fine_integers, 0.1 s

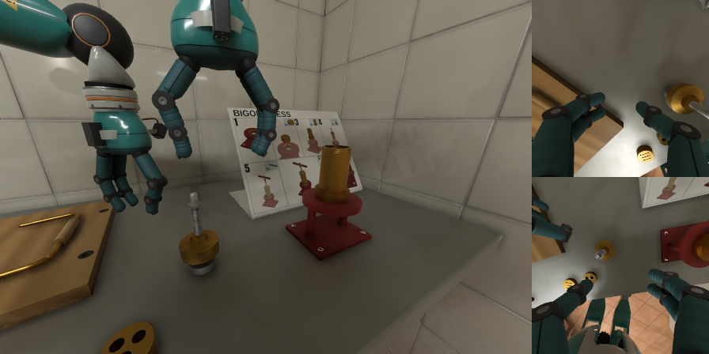R 423 54 201, 0 1 -100, 34 -94 -1, 76, tips 0 -47 145, 12 46 147, -12 46 147. L 474 220 96, 1 0 -100, -32 -95 -1, 42, tips 0 30 145, 12 -29 147, -12 -28 146. Base. Head 0 17. Camera 196 0 228, 96 0 -30, 0 -100 0
42307,5355,20140,-30884,-5377,-15,7581,0,-4694,14519,1151,4618,14653,-1152,4576,14672,47420,22022,9567,-30961,5007,-106,4174,0,3019,14546,1151,-2890,14650,-1152,-2839,14626,0,0,0,-2,3007

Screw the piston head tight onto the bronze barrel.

42281,5308,20143,-30884,-5374,-44,7585,0,-4723,14499,1152,4617,14646,-1151,4654,14662,47385,21973,9572,-30955,5013,-116,4249,0,3050,14552,1151,-2883,14659,-1151,-2876,14634,-4203,-1,1075,15,3012
